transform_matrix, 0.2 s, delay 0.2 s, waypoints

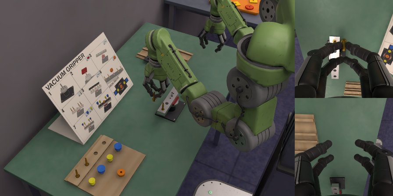R 346 -469 149, 0 0 -100, -100 4 0, 47, tips 18 -32 146, 18 31 146, -18 31 146, -18 -32 146. L 449 -24 183, 1 1 -100, 100 -1 1, 2, tips 18 9 146, 18 -10 146, -18 -6 146, -18 5 146. Base. Camera 70 877 1130, 30 -64 -71, -91 -42 0
right matrix: -0.041 -0.999 0.002 0.346 -0.999 0.041 0.000 -0.469 0.000 -0.002 -1.000 0.149; gripper: 0.047; thumb: 0.018 -0.032 0.146; index: 0.018 0.031 0.146; middle: -0.018 0.031 0.146; ring: -0.018 -0.032 0.146
left matrix: 0.011 1.000 0.006 0.449 1.000 -0.011 0.012 -0.024 0.012 0.006 -1.000 0.183; gripper: 0.002; thumb: 0.018 0.009 0.146; index: 0.018 -0.010 0.146; middle: -0.018 -0.006 0.146; ring: -0.018 0.005 0.146
base: 0.000 0.000 0.000

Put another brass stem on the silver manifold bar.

right matrix: -0.042 -0.999 0.004 0.347 -0.999 0.042 -0.007 -0.469 0.007 -0.004 -1.000 0.149; thumb: 0.018 -0.033 0.146
left matrix: -0.031 0.999 -0.004 0.420 1.000 0.031 0.003 -0.075 0.003 -0.004 -1.000 0.179; gripper: 0.000; thumb: 0.018 -0.003 0.141; index: 0.018 0.006 0.138; middle: -0.018 0.008 0.139; ring: -0.018 -0.009 0.139
base: 0.000 0.001 0.000
